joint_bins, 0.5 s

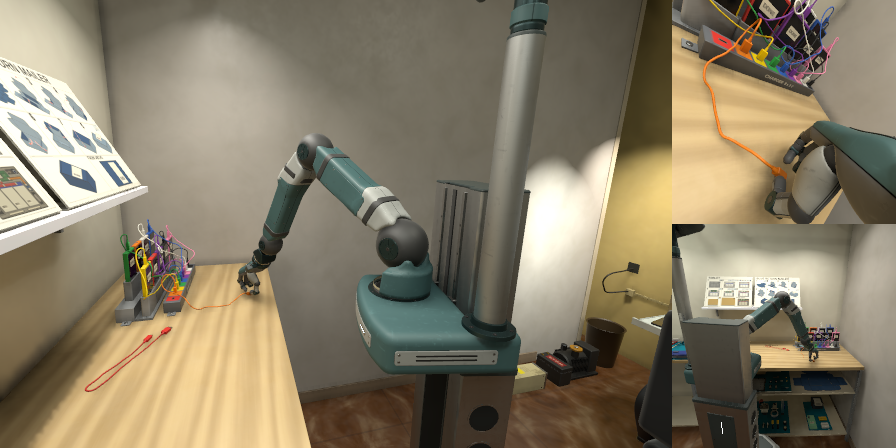R joints 46 48 103 -9 -4, 485 -419 10, -2 -4 -100, 74 -68 1, 12, tips 17 28 106, 17 66 108, 7 43 74. Torso joints 650. Base. Camera 251 696 501, -6 -98 -20, -100 6 3

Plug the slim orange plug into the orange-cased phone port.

128 116 141 127 128 30 128 128 128 128 128 128 128 128 128 128 128 128 128
